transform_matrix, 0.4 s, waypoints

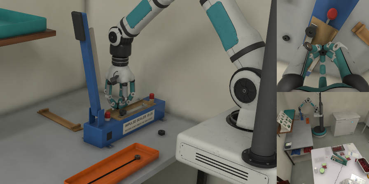R 607 -45 898, 0 0 -100, 92 -39 0, 20, tips 0 -17 146, 17 -6 146, 10 14 146, -11 14 146, -17 -5 146. Base. Camera -454 1107 1498, 61 -72 -33, -75 -66 5
matrix: 0.393 0.920 -0.002 0.607 0.920 -0.393 -0.003 -0.045 -0.003 -0.001 -1.000 0.898; gripper: 0.020; thumb: 0.000 -0.017 0.146; index: 0.017 -0.006 0.146; middle: 0.010 0.014 0.146; ring: -0.011 0.014 0.146; little: -0.017 -0.005 0.146
base: 0.000 0.000 0.000

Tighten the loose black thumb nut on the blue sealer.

matrix: 0.951 0.308 0.005 0.607 0.308 -0.951 0.004 -0.045 0.006 -0.002 -1.000 0.899; gripper: 0.005; thumb: 0.000 -0.008 0.140; index: 0.005 0.001 0.139; middle: 0.002 0.004 0.138; ring: -0.003 0.003 0.139; little: -0.002 -0.003 0.138
